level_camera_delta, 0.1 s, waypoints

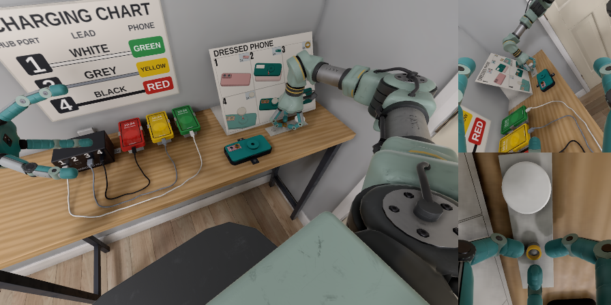R 220 530 604, 0 100 1, -20 1 -98, 27, tips 0 -22 133, 19 11 133, -18 11 133. L -292 263 270, 92 19 34, 32 13 -94, 142, tips 0 82 147, 71 -41 147, -71 -41 147. Camera 544, 0 75 66, 100 0 0

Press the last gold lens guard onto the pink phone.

R500499500502501500499t500503500i498499500m502499500 L500500500
